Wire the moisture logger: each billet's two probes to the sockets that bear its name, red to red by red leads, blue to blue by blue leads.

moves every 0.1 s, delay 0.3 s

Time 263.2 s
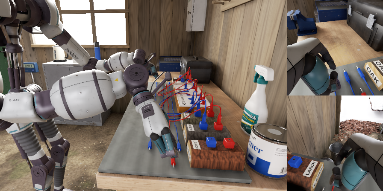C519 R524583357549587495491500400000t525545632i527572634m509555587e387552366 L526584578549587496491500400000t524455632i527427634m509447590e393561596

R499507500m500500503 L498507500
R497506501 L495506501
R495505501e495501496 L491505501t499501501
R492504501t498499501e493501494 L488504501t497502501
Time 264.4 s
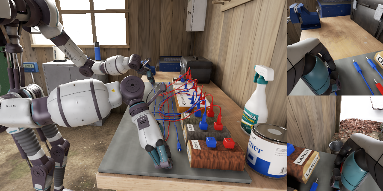C519 R519587357550587496491500400004t522540634i527575635m509554593e381554365 L516590578550587496491500400000t525456632i527426635m509446593e384563600

R499482497494486506500e495483479 L513481498t501500500
R498487497494484507500 L522480497t503498499
R497491496493484507500t500501500 L529486497e528491490
R497493497493484507500 L532493497t502498499e529491488
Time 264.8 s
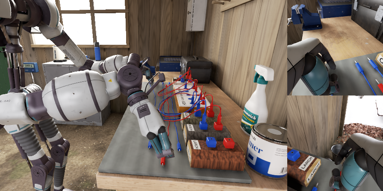C519 R518578357544590497508493401004t524540633i527575635m509554593e381549359 L519585578550587496491500400003t521460635i527426635m509446593e385563599

R497493497494484507500 L534499497e527493485
R497493497494483507500 L532506497e524494484
R497495496494483506500 L523515498
R497495497494484506500 L514519499
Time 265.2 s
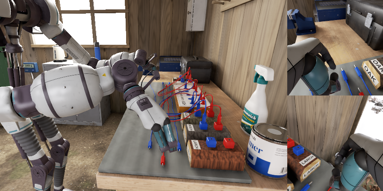C519 R517575356536593497530485406003t524541633i527575635m509554593e378543351 L531582577549587496491500400001t524458634i527426635m509446593e397559594

R496496498494484507500 L506517499
R497496497494484507500 L502511500
R497497497494484507500 L498507500
R497498498494484507500 L494507501
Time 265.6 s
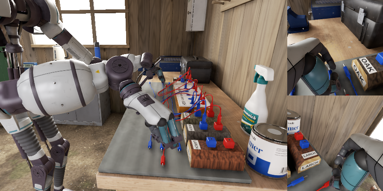C519 R515573354528596495554480418003t524541633i527575635m509554593e375536344 L539588577549587496491500400001t524457633i527426635m509446593e402559589

R498498497494484506500e495483486 L491505501
R498499498494484506500 L488504502
R498499498494484507500 L486504502
R498498498494484507500 L485504502t497502501
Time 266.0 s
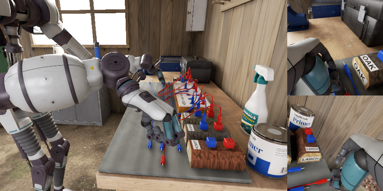C519 R514572353520598491574479436003t524541633i527575635m509554593e373530339 L537590577550587496491500400000t526456633i527426635m509446593e400560590

R498499498494484506500 L484503502t496502501e488502509
R498501498494484506500 L485503502e488501509
R499500498494484507500 L487503501t496503502e490502507
R499501499494484507500 L490503501t496503502
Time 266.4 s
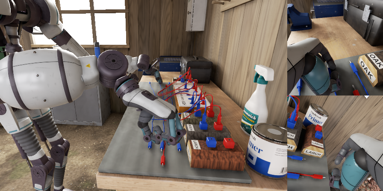C519 R512572352512598483590482461003t524541633i527575635m509554593e371524335 L530590577550587496491500400000t526456632i527426635m509446593e395561593

R500503500494485506500 L495498500t496503502
R500501500495487505500 L501490498
R500500500497491504500 L509482491t500501500
R500503499498494503500 L515481483t502499499
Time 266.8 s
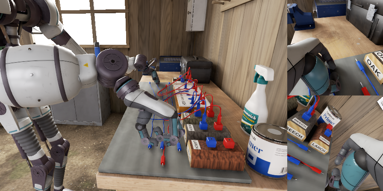C519 R512572351508597477598488482003t524541633i527575635m509554593e372520332 L527590577550587496491500400002t522458634i527426635m509446593e392562595

L520486477
L521491476t502498499e524494480
L513497484e516496488
hold
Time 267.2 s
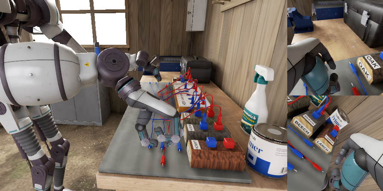C519 R512573351506596474599491492003t524541633i527575635m509554593e372518332 L534582570550587496491500400002t523458633i527426635m509446593e400560589

L499502501
R499498501
hold
hold
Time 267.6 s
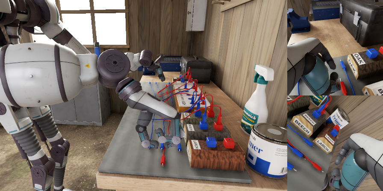C519 R512573351506596474599491492003t524541633i527575635m509554593e372518332 L536582567550587496491500400001t524457633i527426635m509446593e404559586

R500502499 L500502499
R500502499 L499502500
hold
hold
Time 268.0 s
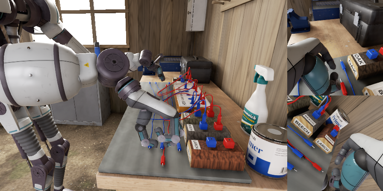C519 R512573351506596474599491492003t524541633i527575635m509554593e372518332 L537582567550587496491500400001t524457633i527426635m509446593e404559586

hold
hold
L510504489
L519508479
L518514479
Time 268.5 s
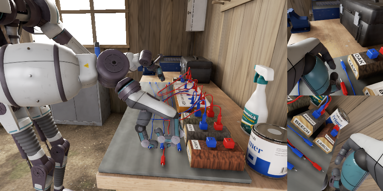C519 R512573351506596474599491492003t524541633i527575635m509554593e372518332 L536582567550587496491500400001t524457633i527426635m509446593e403560587

L511519487
L505517494
L501511499
L498507501
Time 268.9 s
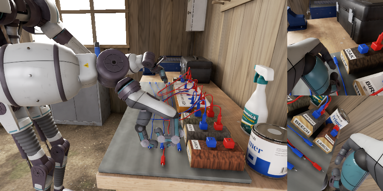C519 R512573350506596474599491492003t524541633i527575635m509554593e372518332 L543586560549587496491500400001t524457633i527426635m509446593e409560578

L496507501
L494506501t498501501e496501505
L492506501
L490505501t495502502
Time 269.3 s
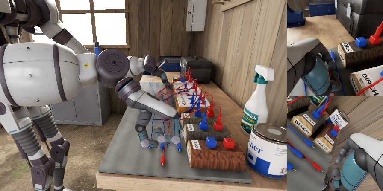C519 R511573350506596474599491492003t524541633i527575635m509554593e372518332 L543590559550587496491500400000t527457633i527426635m509446593e408560577

L488505502
L490504502t494502502
L493500501t496504501i500499500
L496491501t496504501
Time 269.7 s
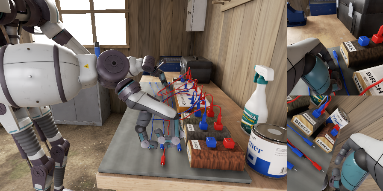C519 R512574350506596474599491492003t524541633i527575635m509554593e372518332 L540590560550587496491500400000t527456633i527426635m509446593e405561580

L499481501501501501500
L500475502503506502500t501501500
L499478503506511504500t503499499e503488519
L498484504507514505500e501487524
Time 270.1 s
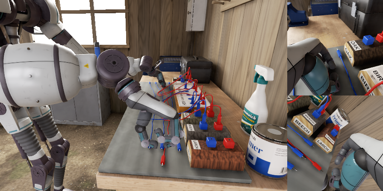C519 R512573351506596474599491492003t524541633i527575635m509554593e372518332 L537587560550587496491501400004t521460634i527425635m509446593e405561581

L498487504507516505500
L498490504508516505500
L498492503508516505500
L498493502507516506500
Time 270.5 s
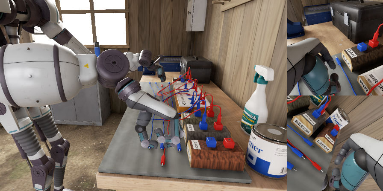C519 R512573351506596474599491492003t524541633i527575635m509554593e372518332 L536579562543590496471509405004t524459633i527425635m509446593e405556590

L498494503507516506500
L498495504507516505500
L498496504507516505500e498485522
L498496503508516505500
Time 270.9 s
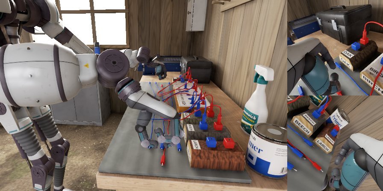C519 R512573350506596474599491492003t524541633i527575635m509554593e372518332 L535576563535594497451516414004t524459633i527425635m509446593e404551598

L498496503508516505500
L497497503507517506500
L497498503507516506500
L498498503507516505500
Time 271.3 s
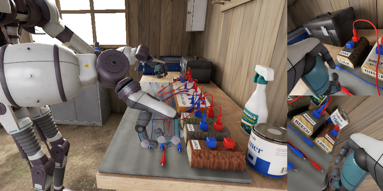C519 R512573351506596474599491492003t524541633i527575635m509554593e372518332 L534574564526596503429521433004t524459633i527425635m509446593e404545607

L498499502507516505500
L499499503507516505500
L498500502507516505500e500483514
L498500502507516506500
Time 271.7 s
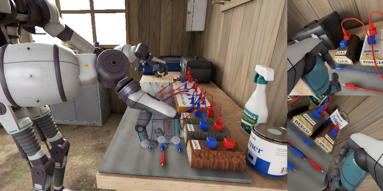C519 R512573350506596474599491492003t524541633i527575635m509554593e372518332 L533574566520598507415521452004t524459633i527425635m509446593e403540613

L499499502507516505500
L499502502507516505500
L499503502508516505500
L500501501507515505500
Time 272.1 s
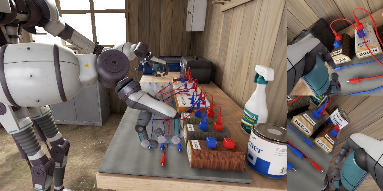C519 R512573350506596474599491492003t524541633i527575635m509554593e372518332 L532573567514598515404518476004t524459633i527425635m509446593e403533618

L499503500506513505500
L500502501504509503500
L500501501502505502500
L500501500501503501500
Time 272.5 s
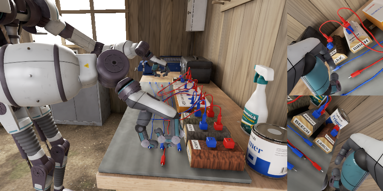C519 R512573350506596474599491492003t524541633i527575635m509554593e372518332 L531574568511597523401511501004t524459633i527425635m509446593e404529621

hold
hold
hold
hold
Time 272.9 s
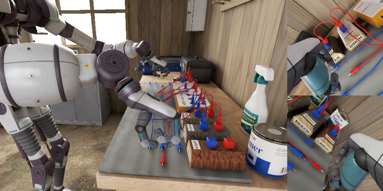C519 R512573351506596474599491492003t524541633i527575635m509554593e372518332 L531575568511596525401509509004t524459633i527425635m509446593e404528622

R500499500
R500498501 L500499500
hold
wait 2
R501502502 L500502497
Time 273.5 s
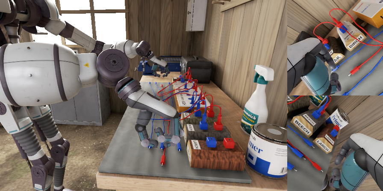C519 R512573351506596474599491492003t524541633i527575635m509554593e372518332 L531575568511596525401509509004t524459633i527425635m509446593e404527622

R502506504501501500500 L500505495499499501500
R503512507503502500500 L500511491497499501500
R504517510504503500500 L501515488495499501500
R505520511505504500500 L501518486494498501500
R504521510506505500500 L501519487494498501500
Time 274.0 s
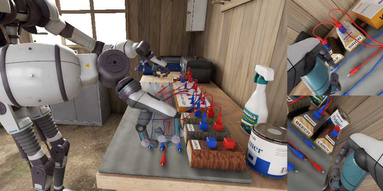C519 R512575353506597476599492490003t524541633i527575635m509554593e373520333 L531577566510597523401508508004t524459633i527425635m509446593e405529620

R503521508505504500500 L501519489495498501500
R502519506504503500500e503507505 L500518492496498501500
R501516505 L500516495e500505497
R500512502 L500513498e499502499
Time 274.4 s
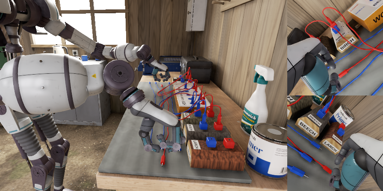C519 R514584357504598483598493483003t524541633i527575635m509554593e375525337 L532585560507599516400507504004t524459633i527425635m509446593e405534616

R500508501 L500508499
R500504500 L500505499
R499504500
R500502500
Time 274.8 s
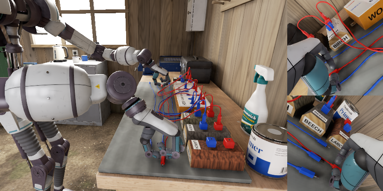C519 R514589359504599485598493482003t524541633i527575635m509554593e376527338 L532590558507599514400506503004t524459633i527425635m509446593e405535615

hold
Li499500500
Rt500501501i500499501 Lt500499500i499501500
Rt500504501i500496501 Lt500496500i500504500
hold
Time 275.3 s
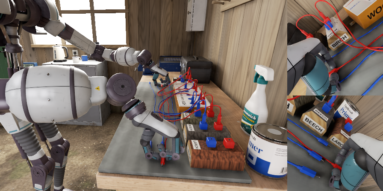C519 R514590359504599485598493482003t524541633i527575635m509554593e376527338 L532591558507599514400506503003t524459633i527425635m509446593e405536615

Rt500504500i500495500 Lt500496500i500504500
Rt500500499i500499500 Lt500501500i500500501
Rt500501499i500498499m500500499 Lt500499499i500502499m500500499
Rt501502498i501497498m500499496 Lt501497499i501503499m500501496
R500502500t501503499 Lt501497499
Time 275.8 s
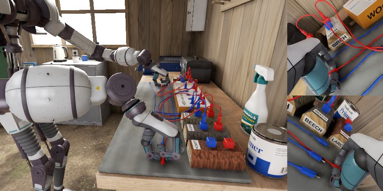C519 R514590359504599485598493482000t524544634i527572636m509554593e376527338 L532591558507599514400507503000t524456633i527428635m509446593e405536615

Rm500500496 Lm500500496
Rm500500496 Lm500500496
Rm500500496 Lm500500496
Rm500500496 Lm500500496
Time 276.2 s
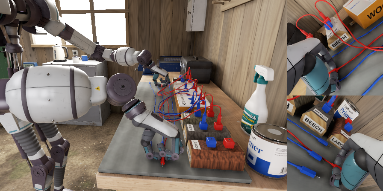C519 R514590359504599485598493482000t524545633i527572634m509554589e376527338 L532591558507599514400506503000t524456633i528428635m509447589e405536615

Rm500501499 Lm500499498
Rm500501501 Lm500499501
R500501500m500500503 L500500500m500500503
R500499500m500500503 L500499500m500500503
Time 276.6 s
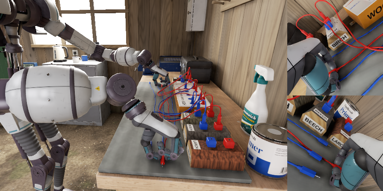C519 R514590359504599485598493482000t524545633i527572634m509554584e376527338 L532591558507599514400506503000t524456633i528428635m509446585e405536615

R500496500 L500496500m500500502
R500491500m500500502 L500491499t500497499i500503499
R501484499 L500484494m500500501
R501478499501501500500 L499479488499500499500t500496499i500503499
R502472497504502497500 L499473479496497497500i501504498
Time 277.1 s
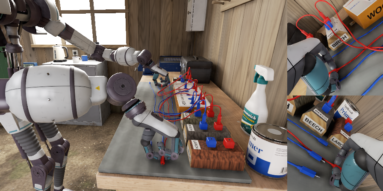C519 R514588359504599485598493482000t524545633i527572635m509555588e376526338 L532589558507599514400506503000t524455633i528429635m509446588e405535615

R503468495508504495500 L499469473492493495500t501495498i501505498
R505470494511506494500 L500471470489490493500t501495498i501506497m500500499
R506474493513506493500 L501476469488489492500
R507478493513506492500t500504498i500497499 L502481470487489491500t501494498i501507497e500515486
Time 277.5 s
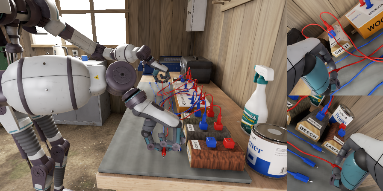C519 R515578358507599489597491480000t524545633i527572635m509554589e374523335 L532579551510599510400510500000t524455633i527429635m509446588e407535613

R508479492513506492500i500496499m500500499 L502482470487489491500t501493497m500500499
R508482492512506492500t501505498e493498496 L502484470488488491500i501508496m500500499
R508485492512507492500t501505498i501495498m500500497e493499497 L502487469488488491500t501492496
R508486491513507492500t501506498i501494497m500500497 L504489469488489491500t501491496i502509495m500500499
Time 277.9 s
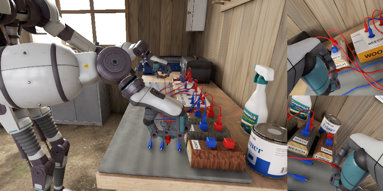C519 R519565355518598509593485467000t524545633i527571635m509554589e371522333 L533567536524597492405522478000t524454633i527429636m509446587e407542607

R509487491513507492500i501493497m500500496 L504490470488489491500
R509490491512506492500t501507497 L504492471488489491500
R510491492512506492500i501492496m500501497 L504493471487489491500t501490495i502511494m500500499e498522468
R510491491512507492500t501508496i502491495 L505495471487489491500e498521466
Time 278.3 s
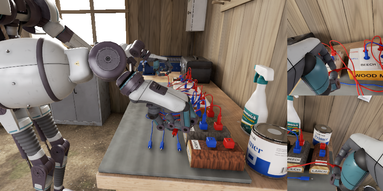C519 R523559353530593522588483456000t524546633i527571635m509554586e369522333 L535562524537591481412527460000t524454633i527429636m509446586e407551595

R510493492512507492500t501509496m500501498 L505496471488489491500e497520463
R511494492513506491500i502490495 L505497471488489491500t501489494i502512493m500500499e497520460
R511495492513506491500t501510496m500500498 L506497472488488491500e496519459
R510498492512507492500t501510495i502489494m500500498 L506500474488488491500t502487494i503513493m500500498e496517458
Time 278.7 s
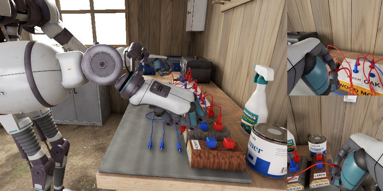C519 R527555349542583535581482445000t524546633i527571636m509555582e368525334 L538559511552580472424528441000t524454633i527429636m509446585e406561581

R512497492512507492500t501511495 L507500474488488491500e495515458
R512499493512507492500t501510495 L508502475488489491500t502487493i503514491e496513458
R512502493512507492500t501512494i502488492m500500499 L508504476488489491500e501506467
R513503493512507492500t502512494i502487492 L509505477488488491500t501486492i501515490m500499499e509497479
